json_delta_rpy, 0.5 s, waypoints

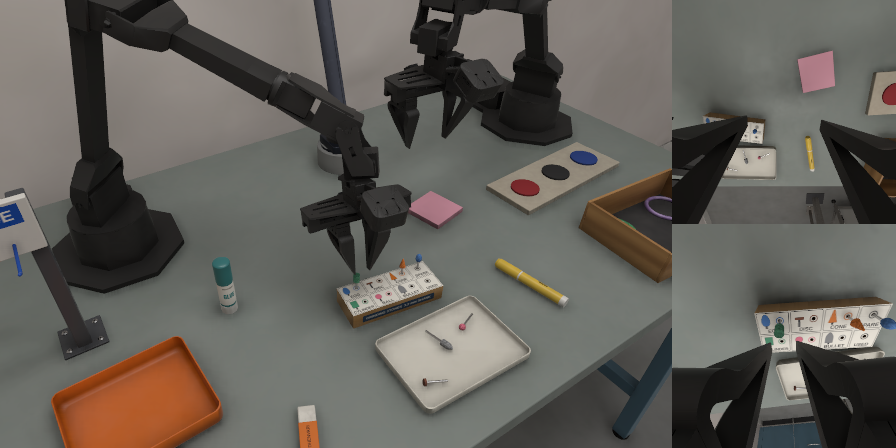R 371 -170 80, 26 -3 -97, 10 100 -1, 22. L 282 -3 200, 2 -1 -100, 1 100 -1, 66. Camera 842 -463 596, -69 37 -62, 48 88 -1

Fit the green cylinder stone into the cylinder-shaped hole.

{"right": {"position": {"x": -2.4, "y": -6.7, "z": -7.9}, "rotation": {"roll": -0.5, "pitch": 0.2, "yaw": 0.0}, "grip": 0.35}, "left": {"position": {"x": -0.2, "y": 0.4, "z": 1.0}, "rotation": {"roll": 0.1, "pitch": 0.1, "yaw": 0.0}}}
